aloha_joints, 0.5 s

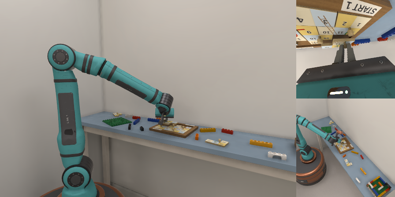R joints 56 -8 127 58 60 -105, 486 -331 57, 72 24 -65, -31 95 1, 11. Camera -596 -708 373, 90 41 -15, 42 -91 0
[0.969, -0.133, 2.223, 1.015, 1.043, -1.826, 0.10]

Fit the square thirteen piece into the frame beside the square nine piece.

[0.968, -0.129, 2.232, 1.020, 1.034, -1.837, 0.00]
